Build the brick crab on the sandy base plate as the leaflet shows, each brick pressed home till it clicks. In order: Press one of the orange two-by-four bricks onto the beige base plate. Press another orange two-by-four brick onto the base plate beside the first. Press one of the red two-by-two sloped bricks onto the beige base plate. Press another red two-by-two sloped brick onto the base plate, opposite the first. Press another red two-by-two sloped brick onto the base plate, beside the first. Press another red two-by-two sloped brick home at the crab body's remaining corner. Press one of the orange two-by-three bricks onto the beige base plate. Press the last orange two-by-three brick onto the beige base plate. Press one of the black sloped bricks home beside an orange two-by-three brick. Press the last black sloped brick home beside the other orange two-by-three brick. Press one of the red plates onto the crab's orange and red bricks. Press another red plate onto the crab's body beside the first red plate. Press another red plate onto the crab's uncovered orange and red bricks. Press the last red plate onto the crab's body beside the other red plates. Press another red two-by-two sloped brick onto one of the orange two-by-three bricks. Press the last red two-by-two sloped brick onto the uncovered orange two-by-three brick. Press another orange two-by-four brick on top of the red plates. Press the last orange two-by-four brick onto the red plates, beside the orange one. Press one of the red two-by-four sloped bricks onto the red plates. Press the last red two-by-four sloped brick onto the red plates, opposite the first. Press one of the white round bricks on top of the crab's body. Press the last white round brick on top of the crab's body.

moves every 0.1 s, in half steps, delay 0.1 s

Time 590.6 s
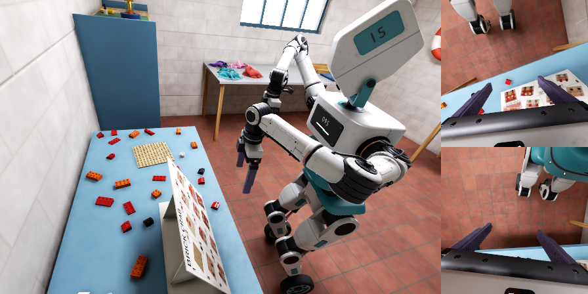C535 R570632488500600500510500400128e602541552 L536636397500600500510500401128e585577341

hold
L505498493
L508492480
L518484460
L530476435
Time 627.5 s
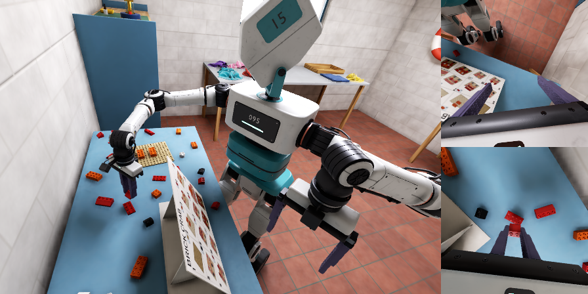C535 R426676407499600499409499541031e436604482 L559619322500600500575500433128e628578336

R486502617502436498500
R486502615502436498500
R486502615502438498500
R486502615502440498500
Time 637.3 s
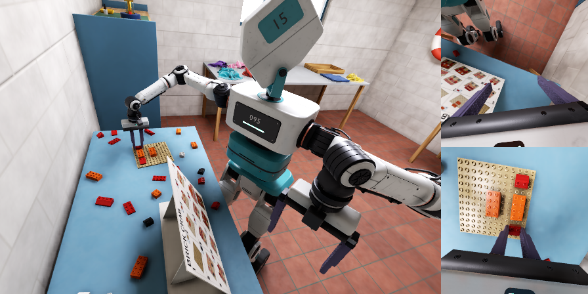C535 R403689496500600500411500455031e456593541 L559619322500600500575500433128e628578336

R500512500
R500502500
R500500500
hold
hold
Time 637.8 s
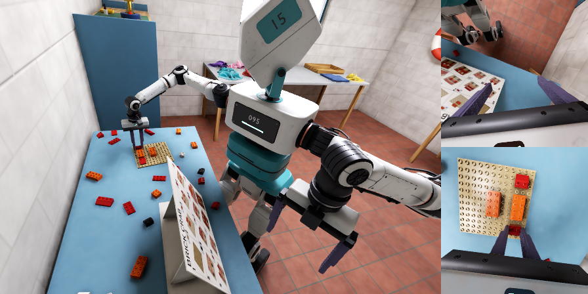C535 R403689496500600500411500455031e456593542 L559619322500600500575500433128e628578336

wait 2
R500498500
R500496502
R502502504
R502508502
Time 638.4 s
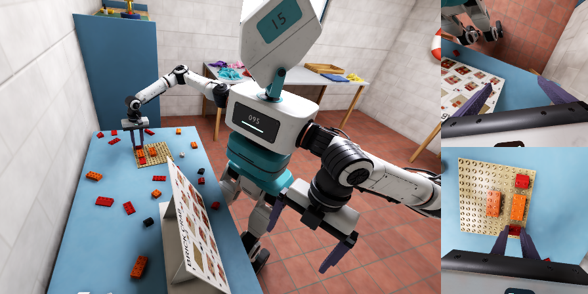C535 R403689497500600500411500455031e456593542 L559619322500600500575500433128e628578336

R498506498
R496504494
R496502492
R500500496
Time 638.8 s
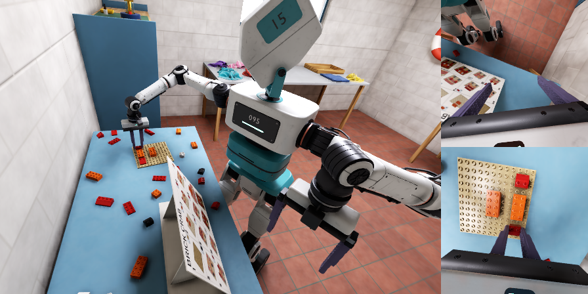C535 R403689496500600500411500454031e456593542 L559619322500600500575500433128e628578336

R504502504
R505504510
R504514508
R500522502
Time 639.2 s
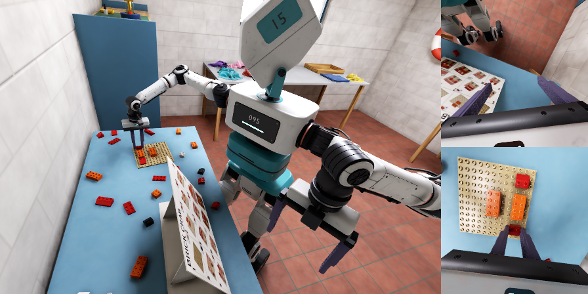C535 R403689497499600499411499455031e456593542 L559619322500600500575500433128e628578336

R498520500
hold
hold
R500508500500500500505
R500502500500500500512
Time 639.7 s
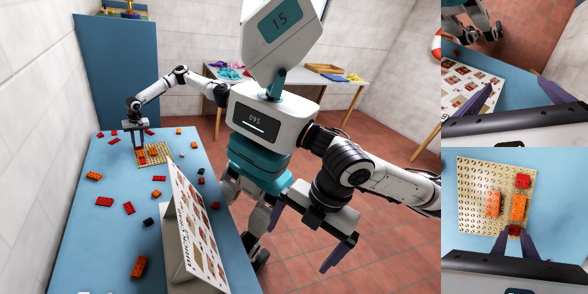C535 R403690497500600500411500455031e456593542 L559619322500600500575500433128e628578336

R500500500
hold
hold
R500496500
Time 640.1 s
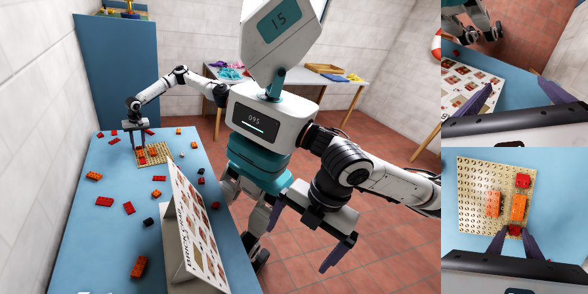C535 R403690497500600500411500455043e456593542 L559619322500600500575500433128e628578336

R500484500
R500468500
R500454500
R500446500
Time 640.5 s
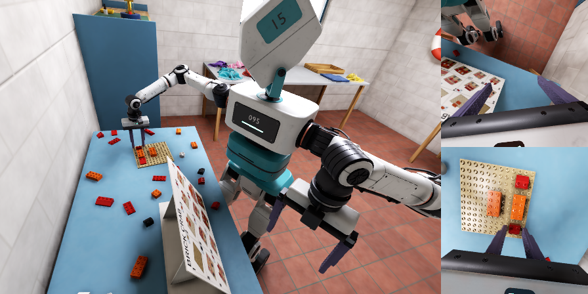C535 R403685497500600500411500455043e458592543 L559619322500600500575500433128e628578336

R500456500
R500472500
R500488500
hold
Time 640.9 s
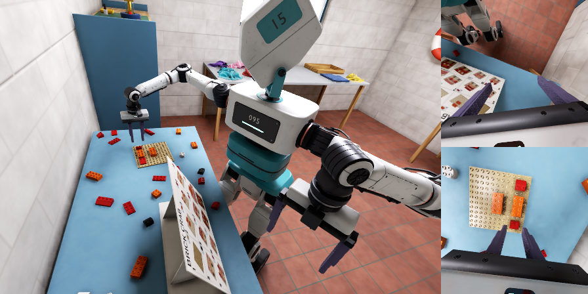C535 R403676497500600500411499455043e459591545 L559619322500600500575500433128e628578336

hold
B499500499
B493500489
B481500471
R502500506 L500498504 B471501456
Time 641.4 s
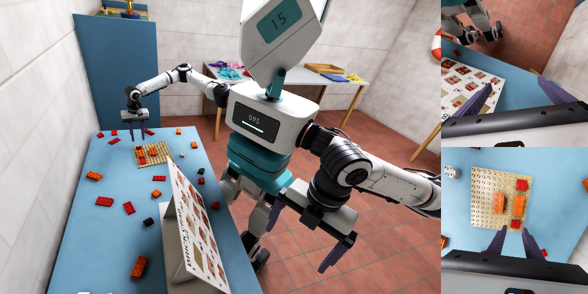C535 R406676502500600500410500457043e465591551 L557619324500600500573500432128e625578337

L500496506 B467502451
B471501456
B481501470
R498500496
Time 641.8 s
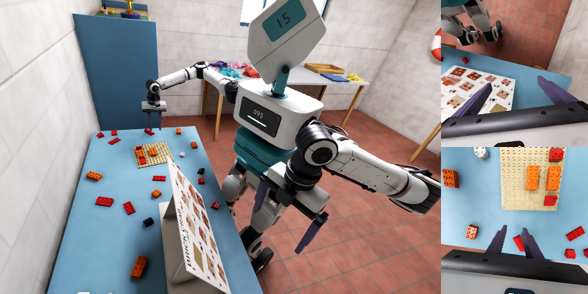C535 R423676534499600499405499470043e488591573 L548619336500600500563500422128e618578338

R497500494 L500502496
hold
hold
hold
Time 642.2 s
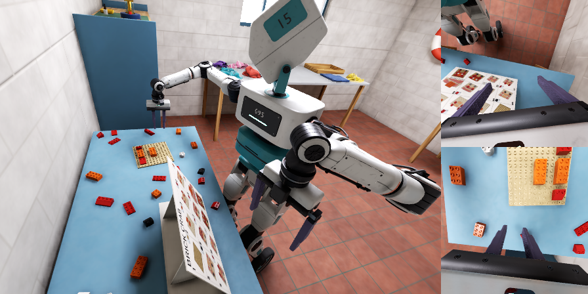C535 R424676534500600500405500470043e487591572 L547619336500600500562500422128e618578338

hold
hold
R509500489500498500518
R521500473
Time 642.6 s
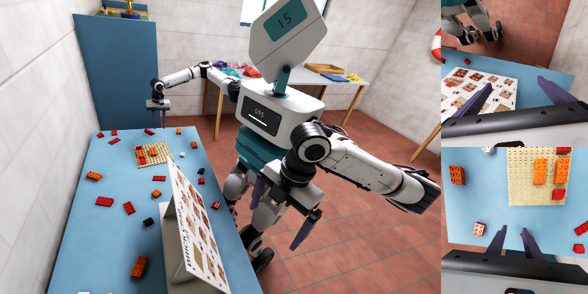C535 R425676534500600500405500470043e487591572 L547619336500600500562500422128e618578338

R540498449500494500500
R556498429500490500500
R567500418500486500500
R572500411500484498500
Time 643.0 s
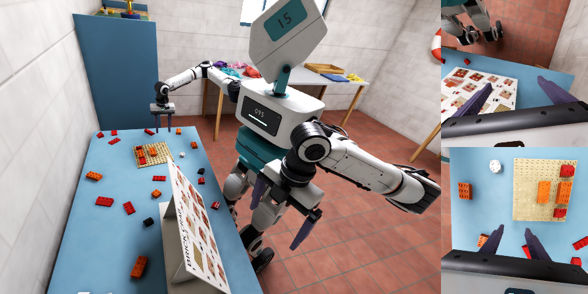C535 R436676519499600500407499463061e487591572 L548619336500600500562500422128e618578338

R572500409500482498500
R572498409500482500500
R574498409500480498500
R572500409500478498500
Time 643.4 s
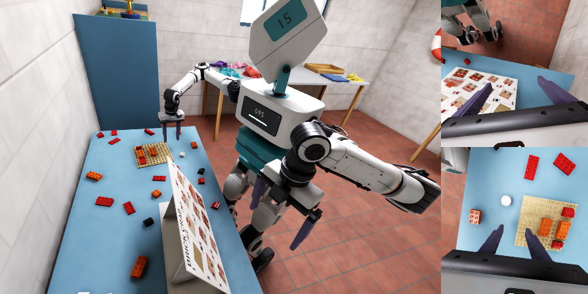C535 R453676499499600500413500450061e480594567 L548619336500600500562500422128e618578338

R572500409498478498500
R572500411498478498500
R572498411500476500500e441532426
R572498409500476500500e439530406
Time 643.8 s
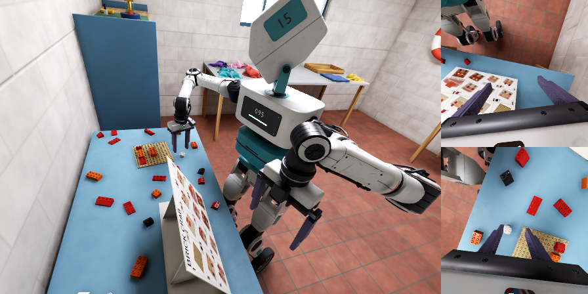C535 R469675479499600500424500436061e468601553 L548619337500600500562500422128e618578338

R572500407500476498500e442530396
R572500409500478498500
R572498411500478500500
R572498409498478500500
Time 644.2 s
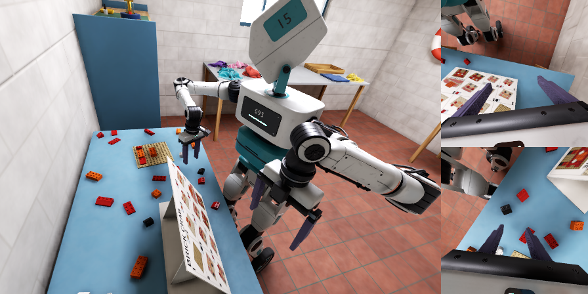C535 R485675458499600501436500423061e457609527 L547619336500600500562500422128e618578338

R572500407498478498500
R570500407500478498500
R567500406500480500500
R565498404498482500500
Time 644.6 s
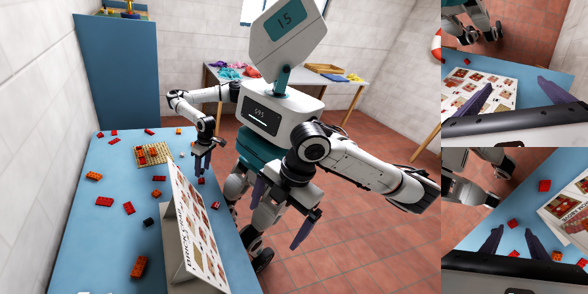C535 R500675437500600501450501414061e456614497 L547619336500600500562500422128e618578338

R559498400498484498500
R553502399498484498500
R547508404498486500500
R539518417498492500500
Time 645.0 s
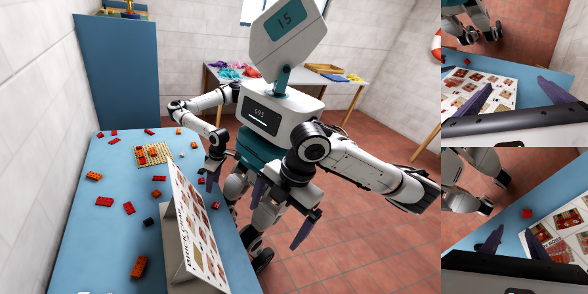C535 R513676415500600501460501408061e465615472 L548619336500600500562500422128e618578338

R524534447498496498500
R511546475
R501536492
R500520498
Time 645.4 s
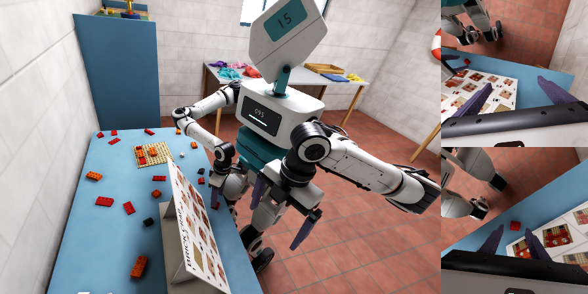C535 R516684408500600501462501408061e469618466 L547619336500600500562500422128e618578338

R498510500498500500500
hold
hold
R500512500500498500486
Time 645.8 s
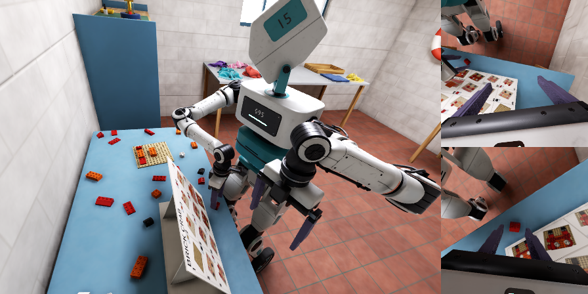C535 R516685408500600500462500408061e469619467 L548619336500600500562500422128e618578338

R500524498
R500528498500498500500
R500526500
R502518500
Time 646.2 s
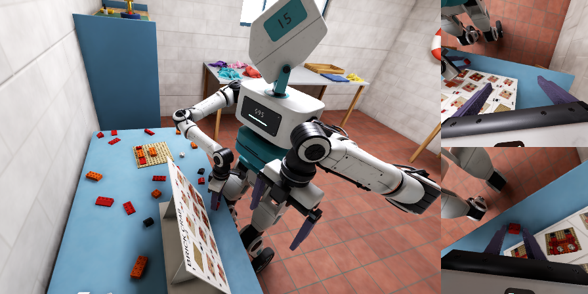C535 R516690408500600500463500407047e470621467 L548619336500600500562500422128e618578338

R500506500500500500460
R500500500500500500460
R500500500498500500469
hold
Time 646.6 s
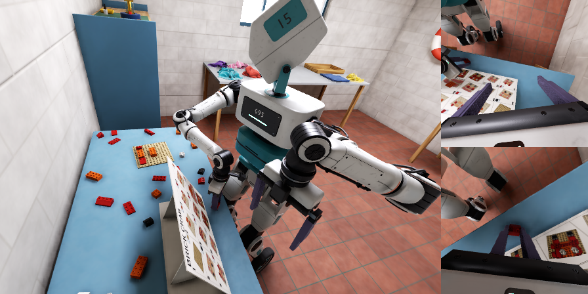C535 R516691408500600500463500407031e470622467 L548619336500600500562500422128e618578338

R498496500
R500478500
R498456502500502500500
R490440517502512500500
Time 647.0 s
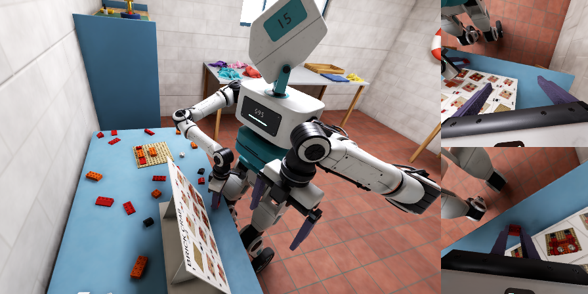C535 R516686408500600499463499407031e469619467 L548619336500600500562500422128e618578338

R478436537502528500500
R463454561500554500500
R451478580502578500500
R447494583502588500500
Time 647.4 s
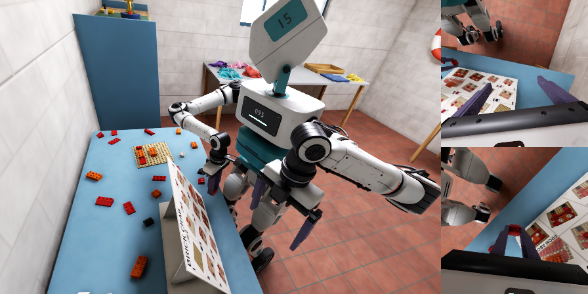C535 R508676420500600499430499429031e461616479 L548619336500600500562500422128e618578338

R451500576502590500500
R452502570502592500500
R451500562502592500500
R450500556502590500500
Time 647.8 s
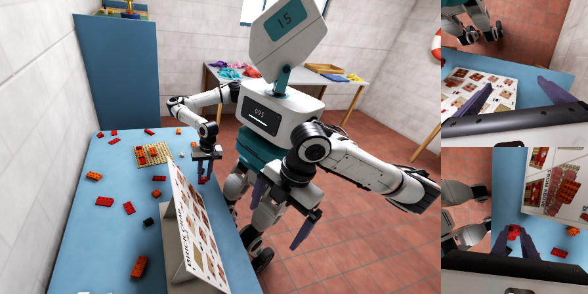C535 R497676436500600499400500492031e457618499 L548619336500600500562500422128e618578338

R450502552502590500500
R447502546502592500500
R445500545500592500500
R444500541500590502500
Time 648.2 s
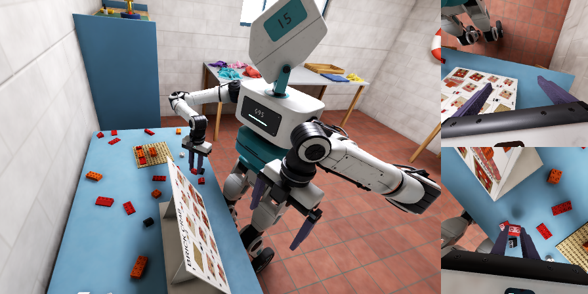C535 R485676447500600500419501559031e457618516 L548619336500600500562500422128e618578338

R442500539502590502500
R440500535502590500500
R437500533500590500500
R435500534500592502500e508480547
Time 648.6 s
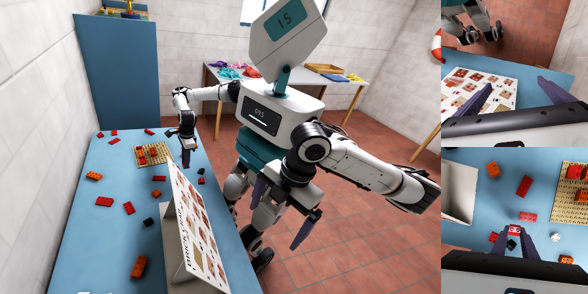C535 R472676455500600500476500597031e459616529 L548619336500600500562500422128e618578338

R433500534500592502500e509482543
R430500534500590500500e511486541
R426502539500590500500
R420500542500590502500
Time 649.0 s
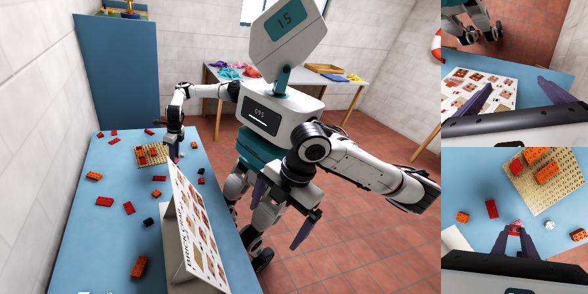C535 R456676463500600500545500589031e461613538 L548619336500600500562500422128e618578338

R415500544500588502500
R413506546500576500500
R417514544500560500500
R437524531500534502500
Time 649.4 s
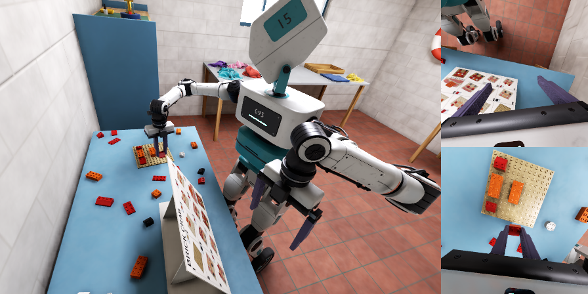C535 R437678473501600500587499549031e463611543 L548619336500600500562500422128e618578338

R462532519
R483526508
R496512502
R500504500
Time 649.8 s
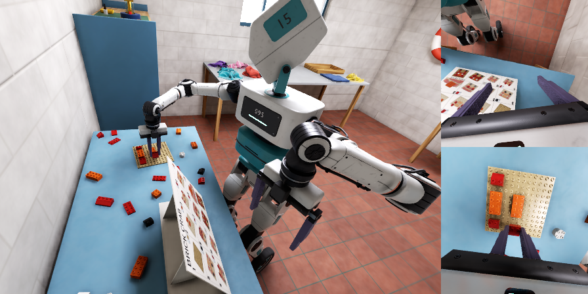C535 R432683476500600500589500545031e464612544 L548619336500600500562500422128e618578338

hold
hold
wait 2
R500522502
R498540502500502500500
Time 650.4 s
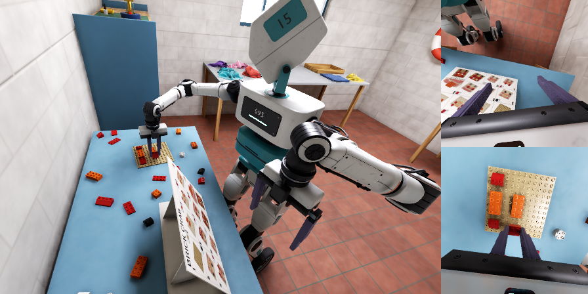C535 R432685476500600500589500545031e464612544 L548619336500600500562500422128e618578338

R496532502
R496516502500500500500
R502506498
R506502497
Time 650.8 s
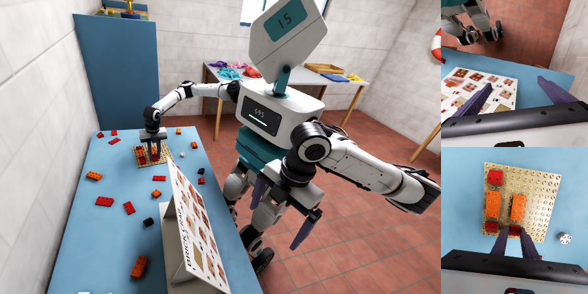C535 R432689476500600500589500545031e464614543 L548619336500600500562500422128e618578338

R508500497
R504500502
R496502504
R491504505
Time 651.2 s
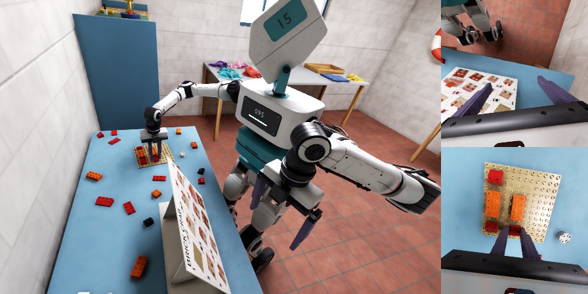C535 R432689476500600500589500545031e464614544 L548619336500600500562500422128e618578338

R492512503
R500520500
R502518500
hold
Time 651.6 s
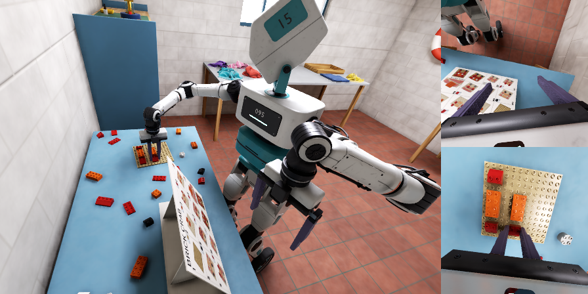C535 R431690476500600500590500544031e464614543 L548619336500600500562500422128e618578338

hold
R502508500500500498505
R502502500500500498512
R502500500
R500498500
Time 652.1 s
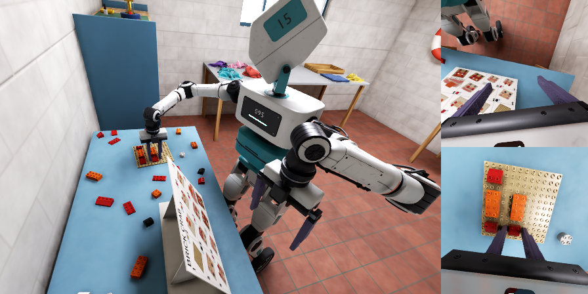C535 R432690476500600500590500545043e464614543 L547619336500600500562500422128e618578338

hold
R498496500
R500484500
R500468500
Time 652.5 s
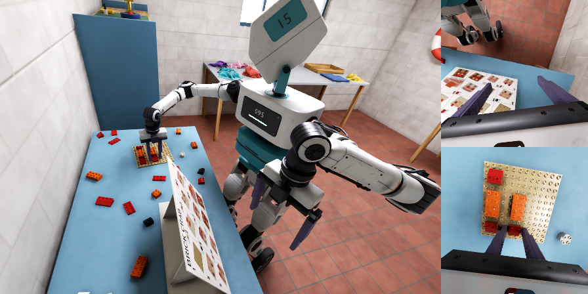C535 R432688476501600500590500545043e464613544 L547619336500600500562500422128e618578338

R500454500
R500446500
R500456500
R500472500
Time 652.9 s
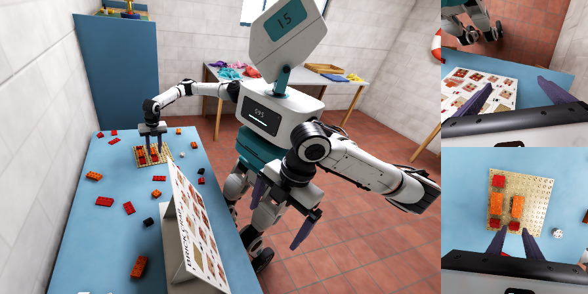C535 R432678476500600500590500544043e464610544 L548619336500600500562500422128e618578338

R500486500
hold
hold
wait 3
R500502498
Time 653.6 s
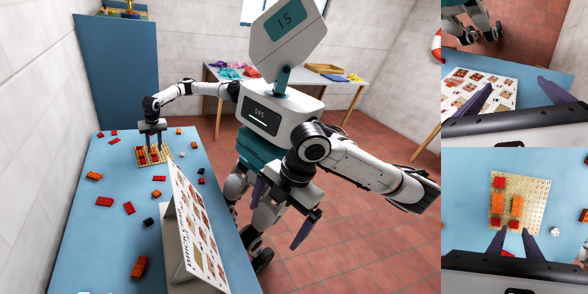C535 R432676476500600500590500544043e464610544 L548619336500600500562500422128e618578338

hold
hold
hold
B501500497
B501500487
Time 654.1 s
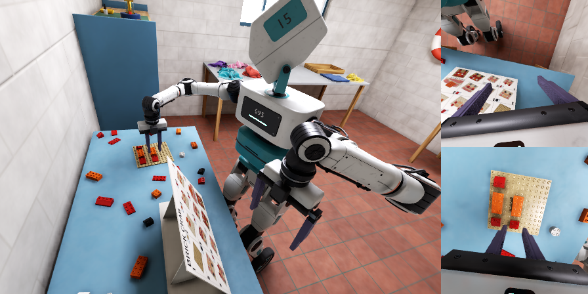C535 R432676476501600500590500544043e464610544 L547619336500600500562500422128e618578338

R498500500 B502500472
R498500502 L498500502 B503500459
B505500448
R500500502 L498500500 B506500439
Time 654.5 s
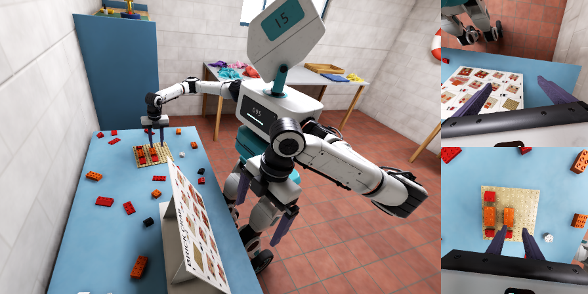C535 R432676493500600500594500533043e472610556 L530619340500600500552500415128e601578333

L498500500 B506499432
R501500502 B505499429
B505500430
L500500500 B505500433
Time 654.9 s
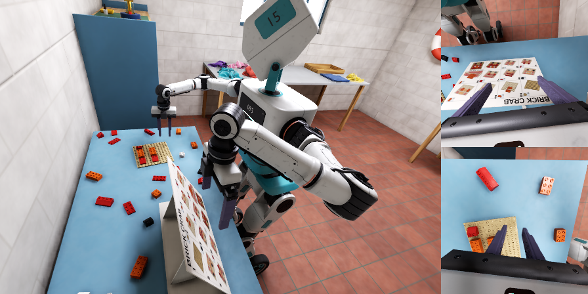C535 R438676519500600500599500515043e487610572 L505619351500600500535500406128e577578330

B505500439
B505500449
B504500460
R501500497 L501500497 B502500473
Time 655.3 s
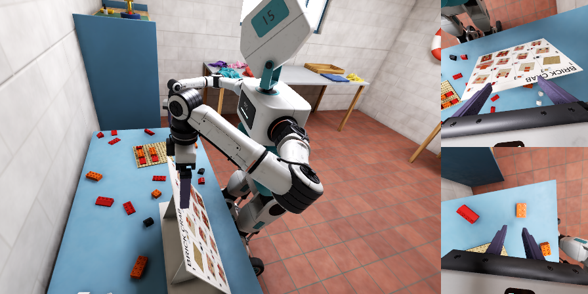C535 R448676543500600499600500496043e509610587 L482619365500600500517500401128e544578332

B501500487
R499500498 L503500498
hold
hold
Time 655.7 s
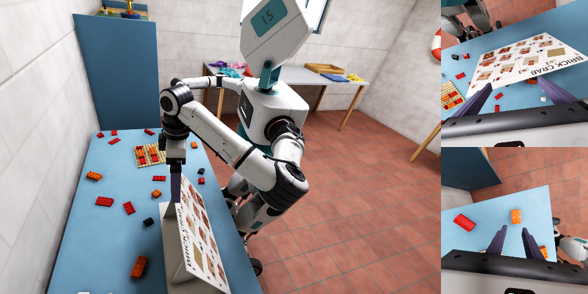C535 R449676546500600500600500494043e511610588 L480619367500600500515500401128e542578333

R500500500
hold
hold
R506500485500496500518
R515500466500490500500
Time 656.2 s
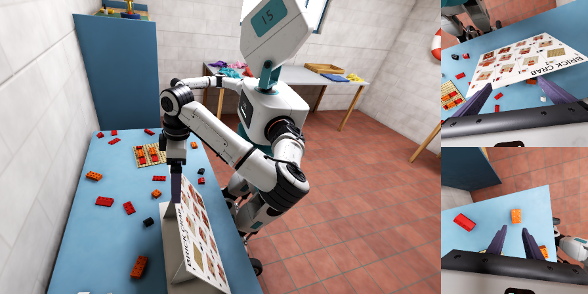C535 R450676544500600500600500495043e511610588 L480619367500600500514500401128e542578333

R529500438500478500500
R540500413500466500500
R547502400500456500500
R550502393500446500500
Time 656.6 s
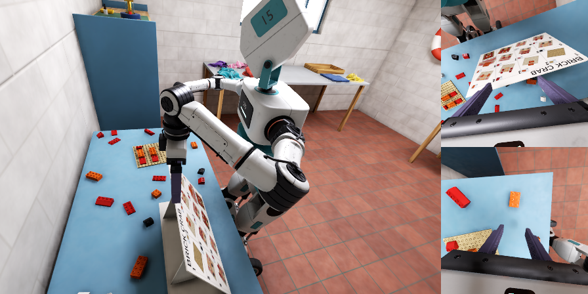C535 R458677527500600500598500519061e506614584 L480619367500600500514500401128e542578333

R551500392500440500500
R553500390499436498500
R550500390499432498500
R550500390499432498500
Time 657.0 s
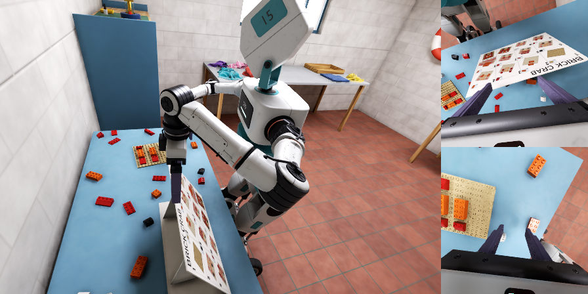C535 R470677502500600500577500564061e496620572 L480619367500600500514500401128e542578333

R551500392500432500500e446514418
R551500392500432500500e447508410
R550500390499434498500e447490405
R550502390499438498500e455488399
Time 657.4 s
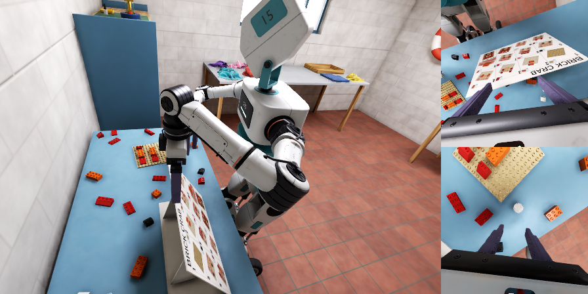C535 R481677478500600501534499594061e483621551 L480619367500600500514500401128e541578333

R550500393497444500500e468498394
R550502393497450500500
R547506400500460500500
R543512410500470500500
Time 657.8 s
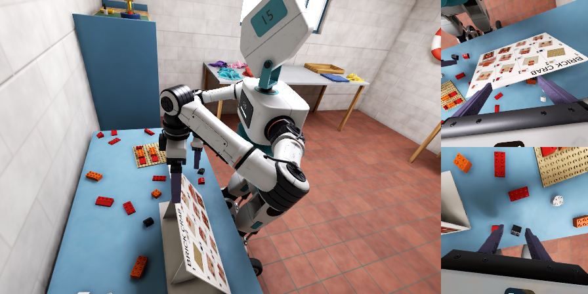C535 R492678454500600502496499600061e478621526 L480619367500600500514500401128e542578333

R530526433497484500500
R519536458
R510532480
R502520493
